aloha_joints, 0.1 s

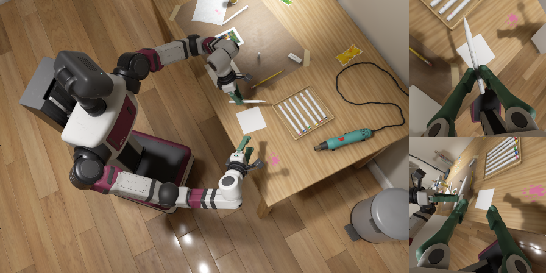R joints 60 4 49 -110 83 0, 556 85 912, 3 89 -45, 36 -43 -83, 40. L joints 32 54 108 -115 100 46, 467 268 877, 43 -20 -88, 24 -92 32, 9. Torso joints 606. Camera 643 -309 2147, -19 29 -94, 94 32 -9
[0.558, 0.944, 1.877, -1.999, 1.754, 0.811, 0.09, 1.041, 0.065, 0.862, -1.922, 1.447, -0.001, 0.40, 0.606]

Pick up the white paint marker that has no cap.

[0.612, 0.877, 1.870, -1.982, 1.752, 0.767, 0.00, 1.075, 0.015, 0.820, -1.882, 1.419, 0.114, 0.35, 0.606]
